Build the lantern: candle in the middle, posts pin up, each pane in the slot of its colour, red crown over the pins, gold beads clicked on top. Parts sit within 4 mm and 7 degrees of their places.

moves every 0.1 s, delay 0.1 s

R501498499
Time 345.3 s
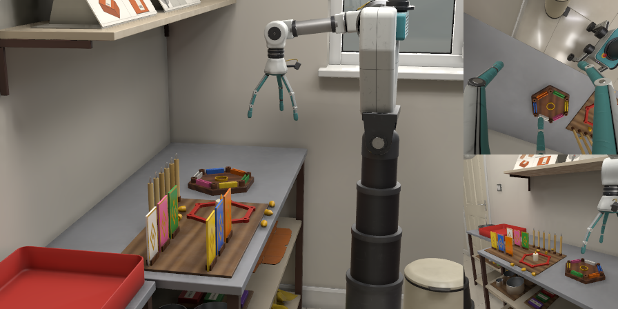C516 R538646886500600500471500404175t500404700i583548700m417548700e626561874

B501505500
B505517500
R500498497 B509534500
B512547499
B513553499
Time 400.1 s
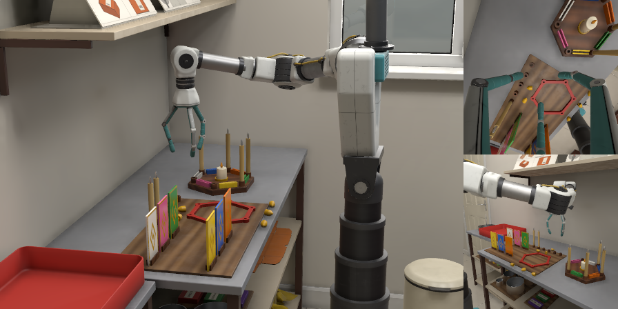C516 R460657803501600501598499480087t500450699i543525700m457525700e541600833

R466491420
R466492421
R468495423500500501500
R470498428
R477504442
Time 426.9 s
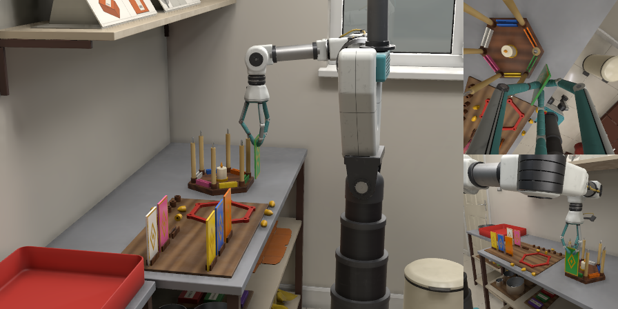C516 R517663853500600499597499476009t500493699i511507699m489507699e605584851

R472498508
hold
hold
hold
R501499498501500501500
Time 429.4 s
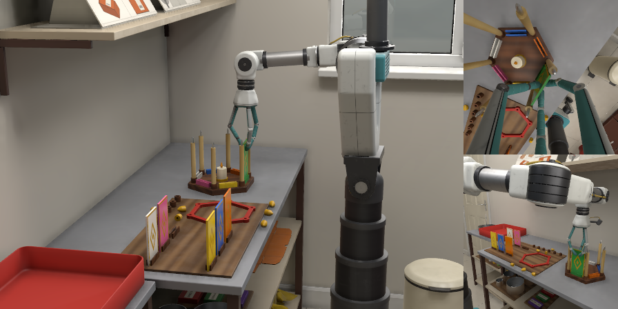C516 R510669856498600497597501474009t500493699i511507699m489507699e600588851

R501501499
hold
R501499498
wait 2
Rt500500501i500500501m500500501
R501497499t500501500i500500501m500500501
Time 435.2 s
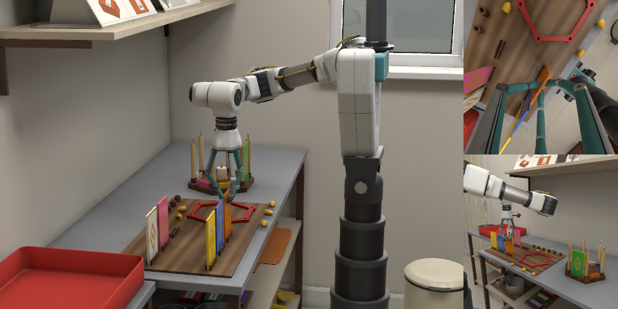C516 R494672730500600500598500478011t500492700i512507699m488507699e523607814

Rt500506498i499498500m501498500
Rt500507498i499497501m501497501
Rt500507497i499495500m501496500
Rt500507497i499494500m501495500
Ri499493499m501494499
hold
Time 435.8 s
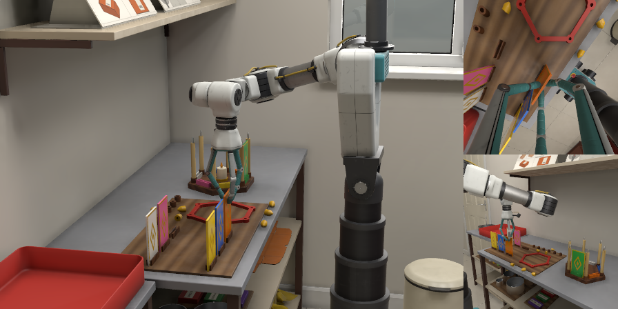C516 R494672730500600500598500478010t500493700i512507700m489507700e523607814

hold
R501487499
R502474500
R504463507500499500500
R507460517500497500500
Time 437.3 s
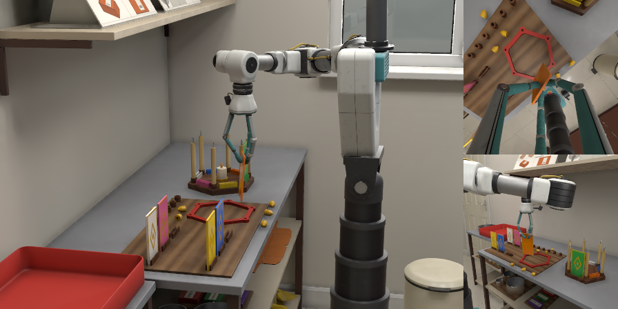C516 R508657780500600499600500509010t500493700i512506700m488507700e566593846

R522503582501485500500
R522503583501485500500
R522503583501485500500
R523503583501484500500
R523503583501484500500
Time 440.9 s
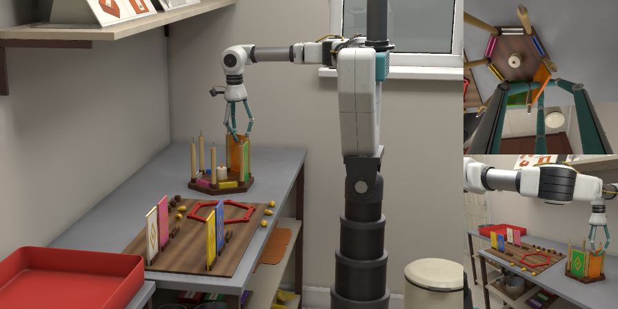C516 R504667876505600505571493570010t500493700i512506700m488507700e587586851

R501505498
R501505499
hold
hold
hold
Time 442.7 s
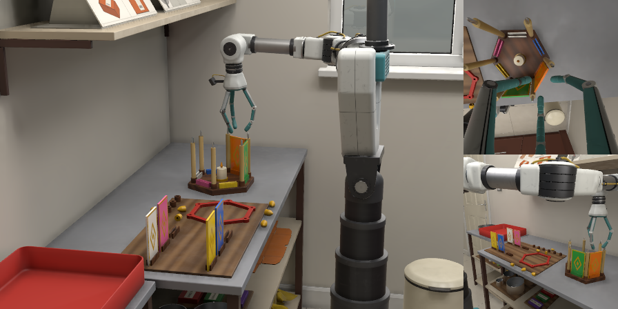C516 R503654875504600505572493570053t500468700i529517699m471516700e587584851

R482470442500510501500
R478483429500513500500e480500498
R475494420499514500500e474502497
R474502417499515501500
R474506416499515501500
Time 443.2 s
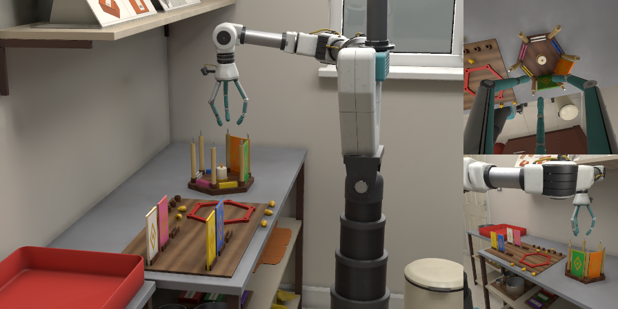C516 R494645847504600504583494556056t500465700i530517700m470517700e579583850

R474508416499515501500
R474508416499515501500
R474508416499515501500
R474508416500515502500
R474508416500515502500
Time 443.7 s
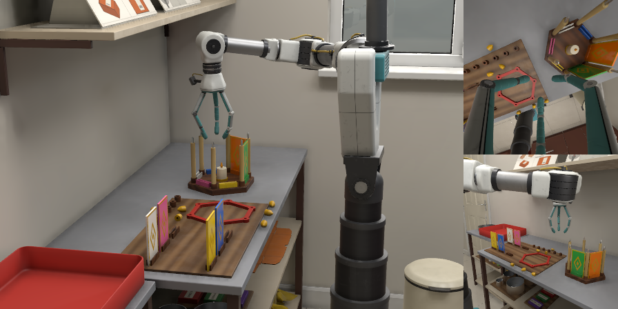C516 R484648816503600503592496540056t500465700i530517700m470517700e565587847

R474508417499515501500e448510476
R474508417499515501500
R474508417499515501500
R474508416499515501500
R474508416499515502500
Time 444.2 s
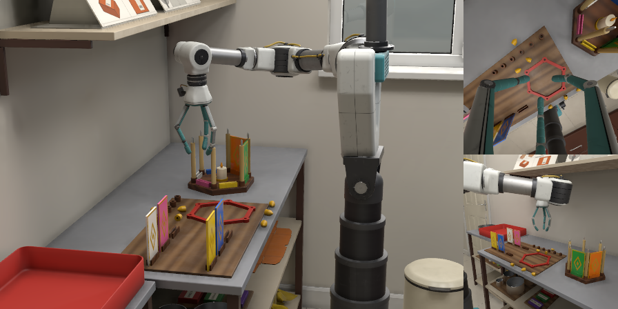C516 R473652783502600502598497520056t500465700i530517700m470517700e543591836

R474508416499515502500
R474508417500515502500
R474508417500515501500
R474509416499514501500
R474509417499514501500
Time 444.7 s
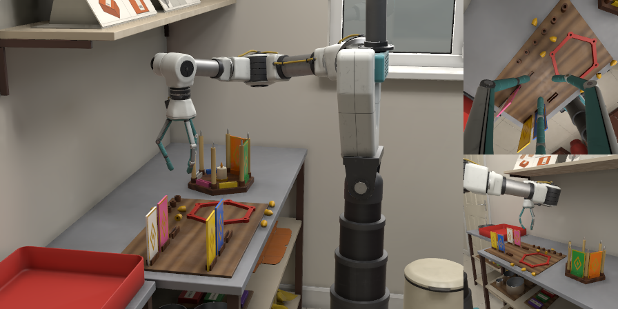C516 R460656746501600501600499497056t500465700i530517700m470517700e517596811

R475511419499514502500
R477513425499513502500
R482516440499511502500
R488517457499508501500
R493513476
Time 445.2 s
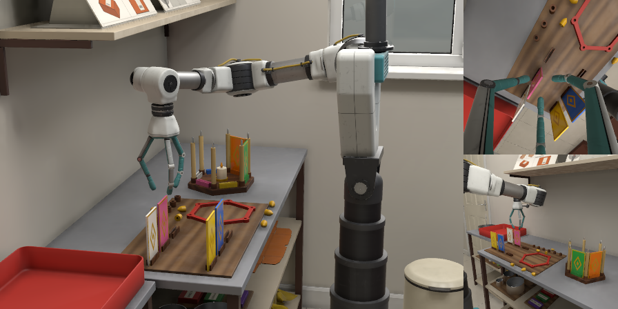C516 R451662718501600500598500480056t500465700i530517700m470517700e505598788

hold
hold
hold
hold
R501508499t500505500i496497500m505498500
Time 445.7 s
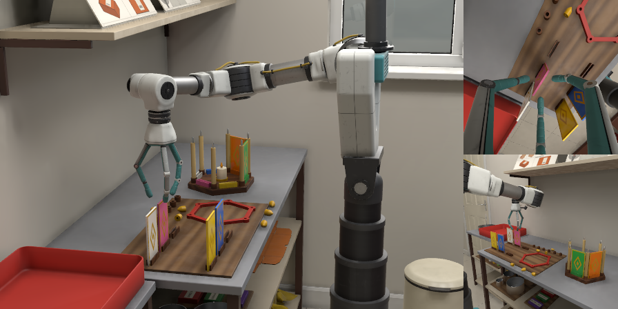C516 R451664716500600500598500478056t500465700i530517700m470517700e505599786

R500517499
R500523499t500505500i495497500m505497500
R500522499t500505500i495498500m504497500
R500515499t500507498i492496498m508495498
R501508499t500519494i477487492m524486492
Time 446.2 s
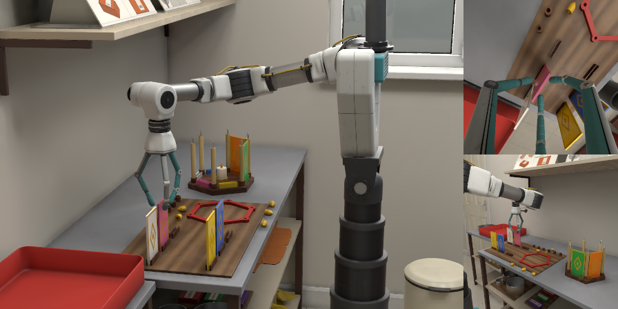C516 R450671716500600500598500478041t500473700i523514700m477513700e505602786

Rt500500501i500500501m500500501
Rt500494502m493504502
Rt500490503i512507504
hold
Rt500515501i491494500m510495501
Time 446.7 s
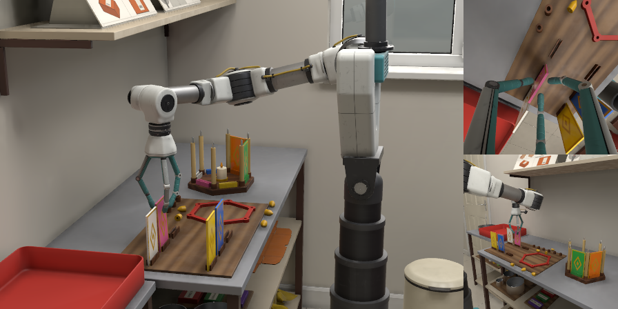C516 R450672716500600500598500478037t500475699i522513700m478512699e506603786

Rt500515501i490494500m510494500
Rt500516500
hold
hold
Rt500505498m502499500
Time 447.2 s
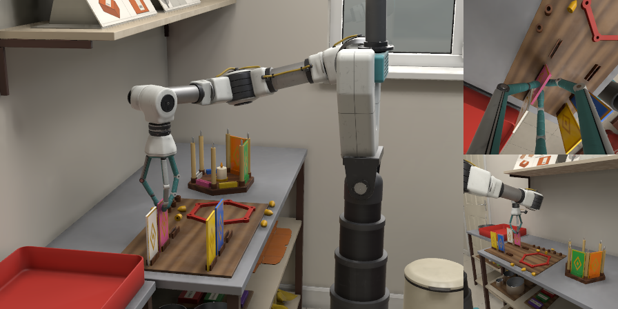C516 R450672716500600500598500478012t500492700i512508700m488507699e506603786

Rt500506497i498498499m502498500
Rt500507497i497497499m503497500
Rt500507498i497495499m503495500
Ri497494499m503494499
Ri498493499m502493498
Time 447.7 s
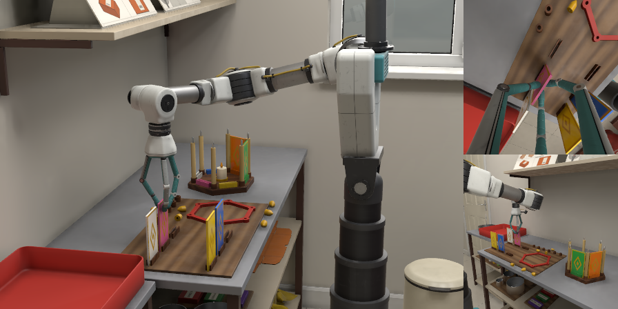C516 R450672716500600500598500478009t500494699i511508700m489508700e506603786

hold
hold
R501488499
R501477501
R501469508501498500500
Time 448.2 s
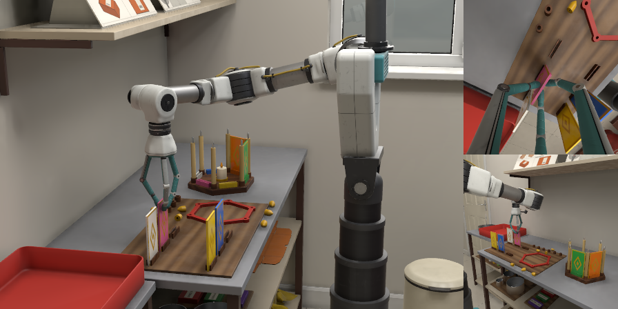C516 R450671716500600500598500478009t500493700i511507700m489506700e506603786

R503469518501495500500
R505474538501491500500
R508481556500486500500
R510488572500483500500
R511494580500481500500
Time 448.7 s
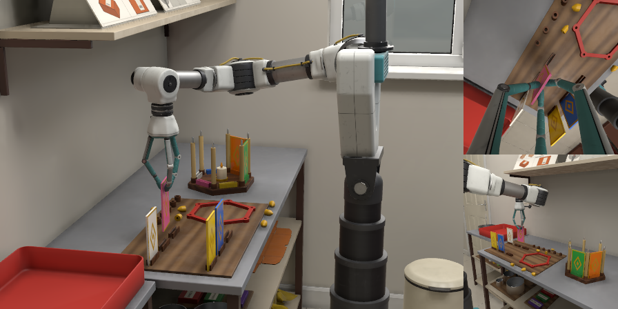C516 R452660732500600500600500492009t500493700i511507700m489506700e510597800

R511499583500480500500
R511501583500479499500
R511502583501479499500
R512502583501479499500
R512502583501479500500
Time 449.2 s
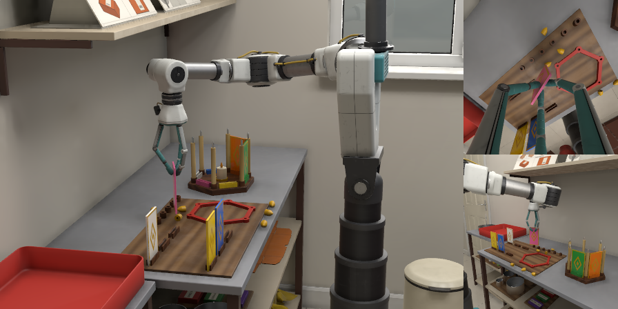C516 R456661763500600500598500517009t500493700i511507700m489506700e522595818

R512502584501479500500
R511501584500479500500
R511501584500479500500
R511501584500479500500
R512502584501479500500
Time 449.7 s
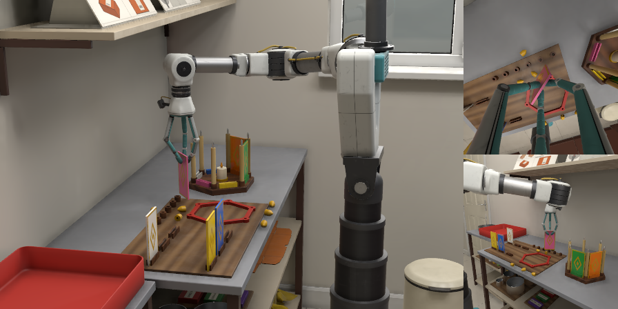C516 R461662801500600499588500548009t500493700i511507700m489506700e543593836

R512502584501479500500
R513501583501480500500
R517501578501482500500
R522500571501486500500
R527499557501491500500
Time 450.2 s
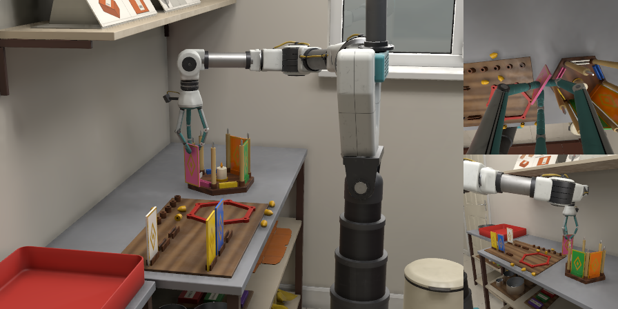C516 R466663834500600500572500569009t500493700i511507700m489506700e555591843

R527498541
R520498523
R511499510
hold
hold
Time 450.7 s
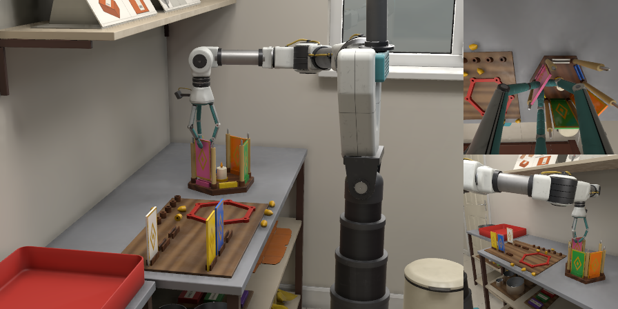C516 R473663845500600500570500572009t500493700i511507700m489506700e563590846

R501498499500500500500
R501498498
hold
R502499498500500501500
R502501499
R502502499
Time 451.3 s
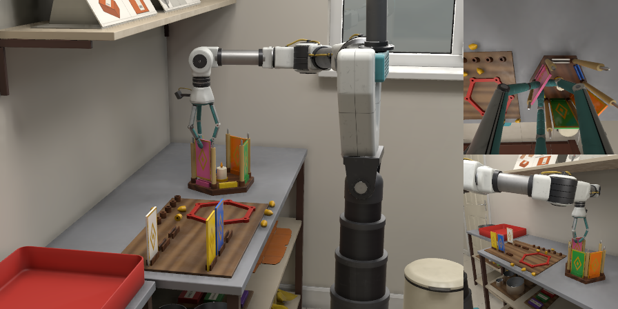C516 R474663845500600500570500572009t500493700i511507700m489506700e564590846

R501504499500500501500
R501505498
R501506498
R501505499
R501506499
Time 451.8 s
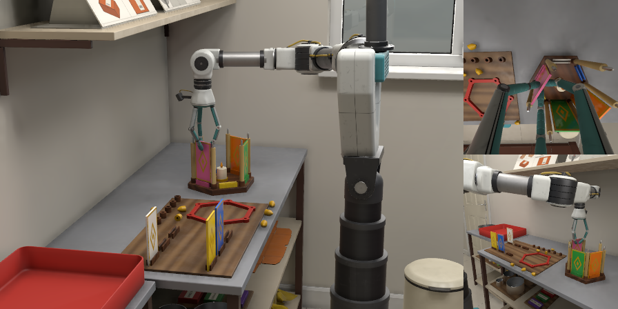C516 R474665845499600500570501572009t500493700i511507700m489506700e564590846

R500506499
R501506498
R501506498
R501505498
hold
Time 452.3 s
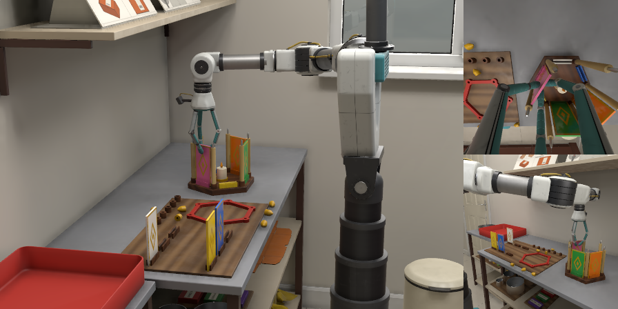C516 R474668845499600500570501572009t500493700i511506700m489506700e564592846

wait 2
R500498499t500501500i500500499m499500500
Rt500501500i500500499m499500500
R501497499t500499500i501500500
R501496499m499500500
R501494499t500498500i502500501m498500500
R501491499t500498500i503501500m498501500
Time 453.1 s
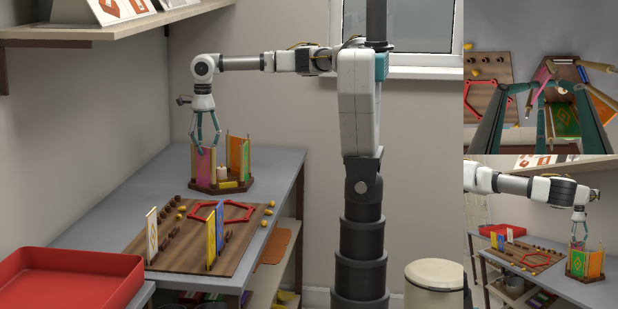C516 R474669845499600500570501572012t500491700i512508700m488507700e564592846

R501481498t500493500i505503500m495502500
R501468498t500488499i509505499m492505499
R502452495500501500500t500484499i512507499m488507499
R504442489500502500500t500483500i514508500m486508500
R509444478500505500500t500488500
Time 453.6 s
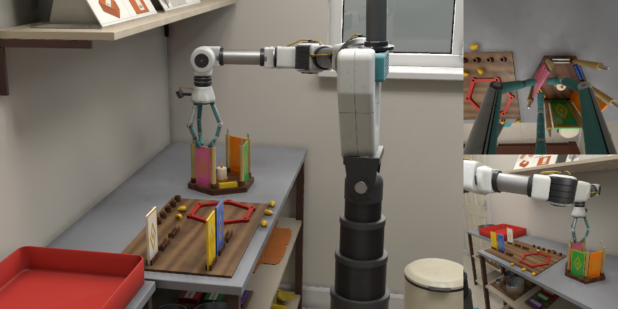C516 R474661845499600500570501572034t500478700i521512699m479512699e564589846

R515454465500507500500i504502500m496502500
R522472448500511499500
R527486433500515499500
R527498422500517499500
R525505417499518500500e498504499
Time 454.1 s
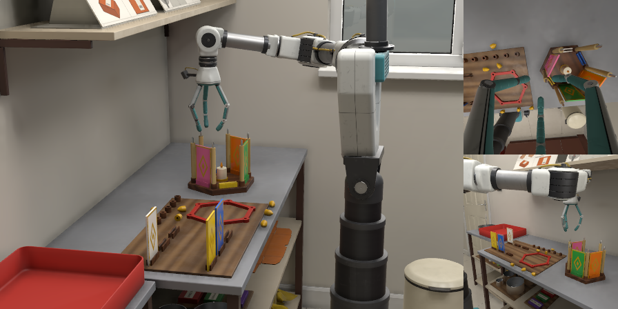C516 R480644830498600501577501563056t500466700i530517699m470517699e567584848

R520509414499518500500
R515511413499519500500
R510511411499519499500
R507511411499519499500
R504510411499518499500
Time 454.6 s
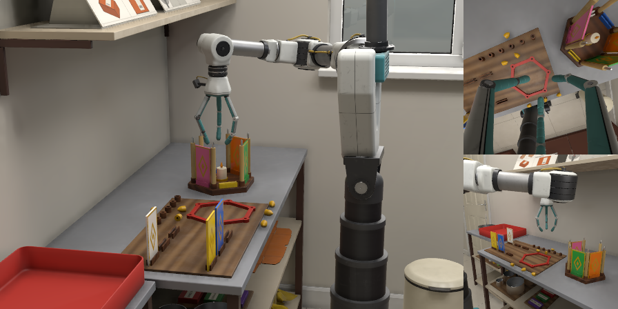C516 R487648796498600501591501542056t500466700i530517699m470517699e561587845

R503510411499518500500
R503510411499519500500
R503510411499519500500e445513460
R503510411499519500500
R502510411499518500500
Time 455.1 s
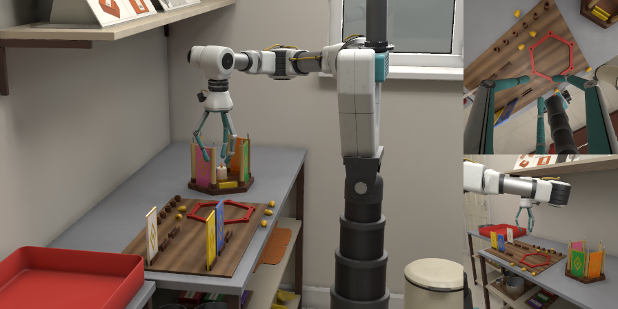C516 R489653761499600500599501517056t500466700i530517699m470517699e538593832

R502511411499518500500
R503512412500518500500
R503513415500518500500
R503515420500517500500
R503518436499514500500
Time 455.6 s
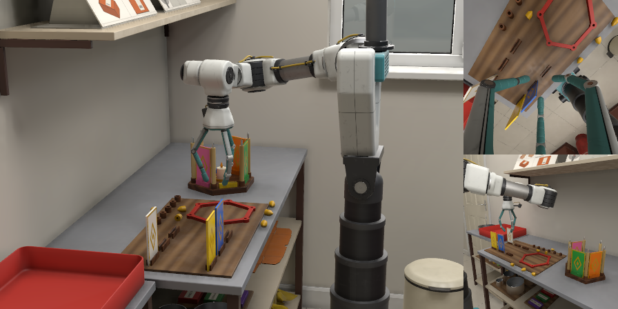C516 R489657725500600501600500492056t500466700i530517699m470517699e516599808

R502518453499510500500
R501514474
R501507488
hold
hold
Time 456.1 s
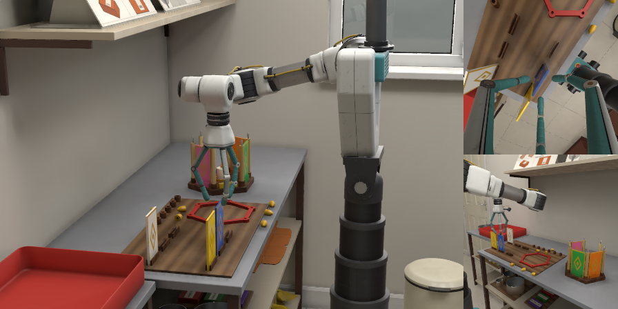C516 R490664707500600500598500478056t500466700i530517699m470517699e509604792

R501499499
hold
R500504499t500505500i496498500m504498500
R499513499
R499520499t500505500i496498500m504498500
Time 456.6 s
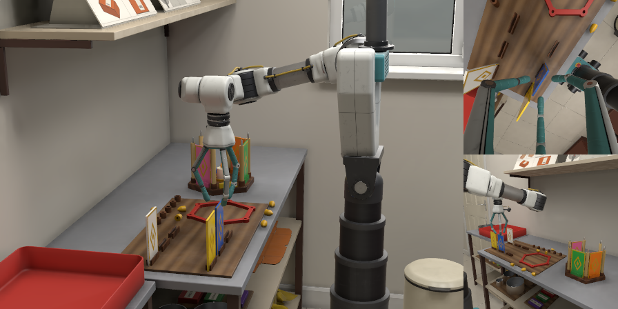C516 R490665707500600500598500478051t500469700i528516699m472516699e509604793

R500523499t500505500i496498500m504498500
R501519499i496498500m504498500
R501512499t500501500i499499500m501499500
Rt500508498i490494498m510494498
Rt500501500i499499500m501499500
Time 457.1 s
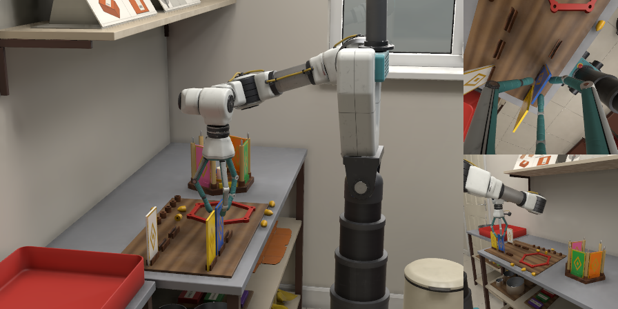C516 R489672707500600500598500478037t500476699i522513699m479512699e510608793

Rt500499500
hold
Rt500512501i491495501m509495501
Rt500515501
Rt500516500
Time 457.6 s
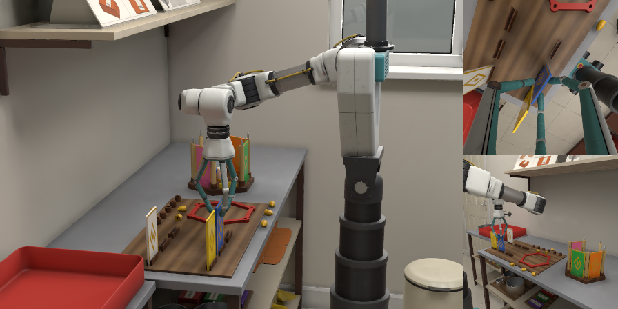C516 R489672707500600500598500478018t500486700i515508700m486508700e510608793

hold
hold
Rt500505499i499498499m501499499
Rt500506498i498497499m501498498
Rt500507498m501497498
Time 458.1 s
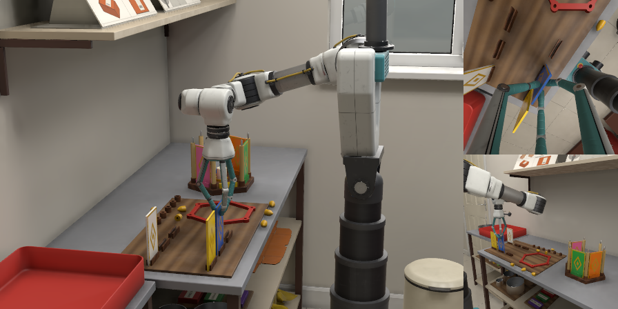C516 R489672707500600500598500478011t500493700i512508700m488508700e510608793

Rt500507497i497495498m501496498
Ri496494498m501494499
Ri496493498m502493499
hold
hold
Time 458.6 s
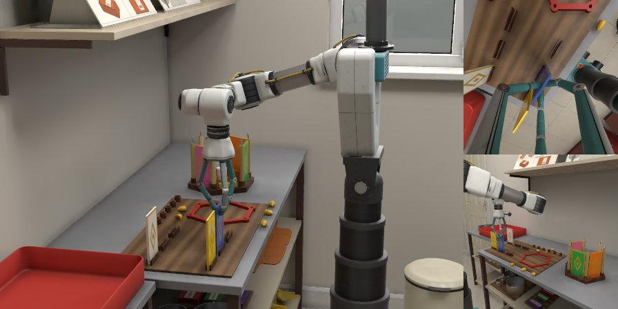C516 R489672707500600500598500478009t500493700i511507699m488507699e510608793

R501488499
R501478501
R503471509500502501500
R506473520500503500500
R512479540500506500500
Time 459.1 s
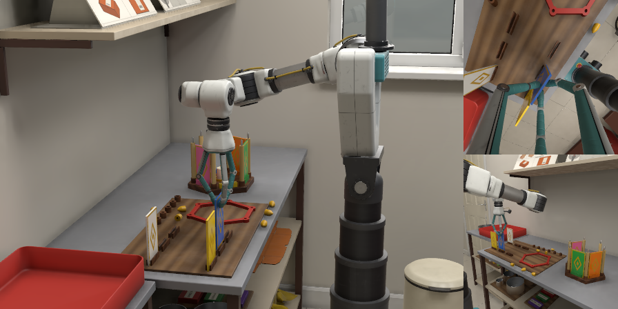C516 R490666708499600500597500478009t500493700i511507699m488506699e510606793

R517484558500507500500
R521490573501509500500
R524493581501510500500
R525496584501511499500
R525497584500511499500
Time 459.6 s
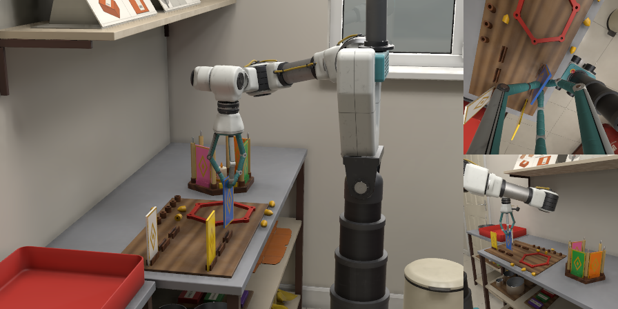C516 R496661734499600500594501467009t500493700i511507699m488506699e522602815

R524498584500511499500
R523498584501511500500
R523498585501511500500
R523498585501511500500
R524498584501511499500
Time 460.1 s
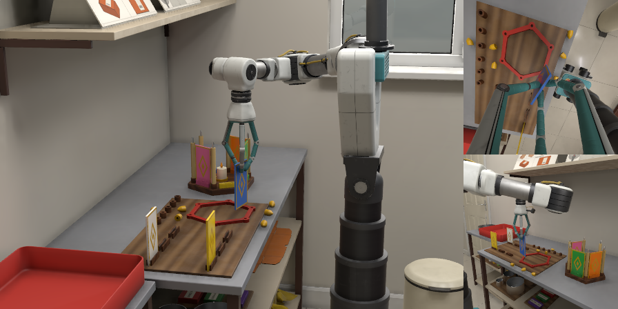C516 R506661769499600499588500452009t500493700i511507699m488506699e553598840

R525497584501511499500
R526497583501511499500
R527497584501511500500
R527498584501511500500
R526498584501511500500
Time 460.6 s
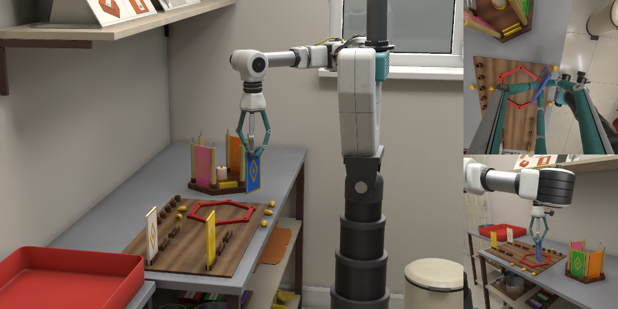C516 R517660807500600500579500438009t500493700i511507699m488506699e594587851

R525498584501511500500
R525497584501511500500
R524497585501511501500
R524497585501511501500
R522497586501511501500
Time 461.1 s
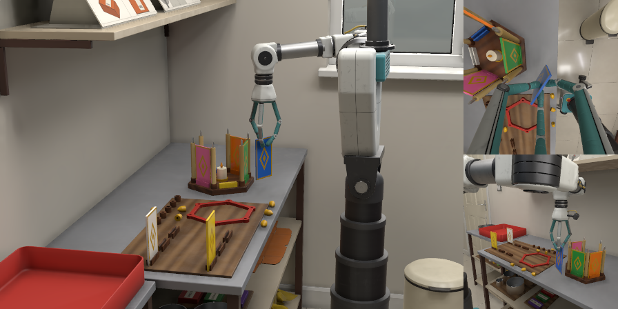C516 R526660839500600500569500428009t500493700i511507699m488506699e612579850

R519497586501512500500
R509497586501512500500
R497497585501512500500
R480498581501512500500
R465498577501512500500e442525510
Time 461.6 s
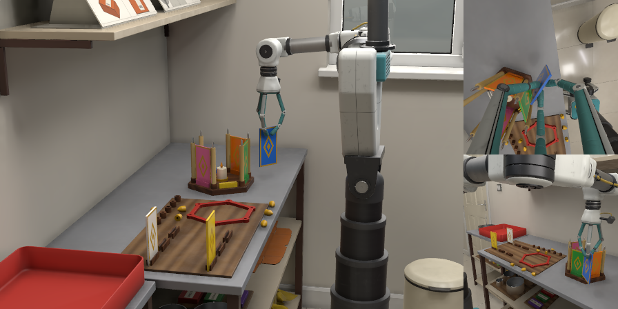C516 R529659878500600500555500417009t500493700i511507699m488506699e614578849

R450498568501512500500e424525508
R439497558501512500500e411521503
R429496541502512500500e402515497
R423496522502512500500
R420496499502512500500
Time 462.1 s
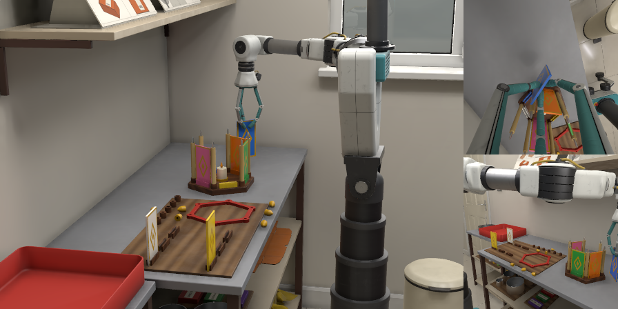C516 R509659900500600499542499409009t500493700i511507699m488506699e588585851

R422496482502512500500
R435496471502510500500
R452497467502507500500
R476498465
R495501463
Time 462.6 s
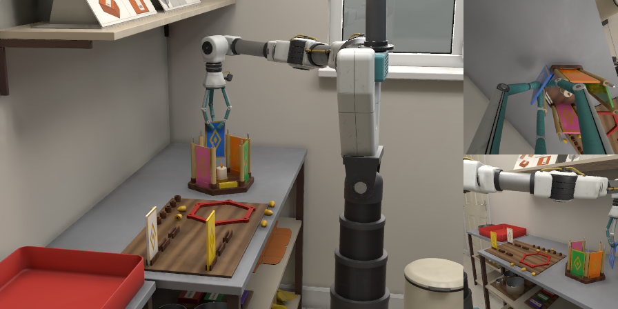C516 R481659892500600500528500404009t500493700i511507699m488506699e558586844

R506508466500501501500
R508513472
R506512481
hold
R501501495
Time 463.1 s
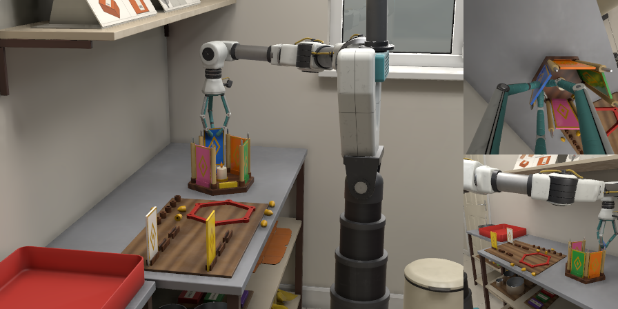C516 R482663882499600501527501404009t500493700i511507699m488506699e566589847

R501498498499500500500
hold
hold
hold
R501498497501499500500
R502498495
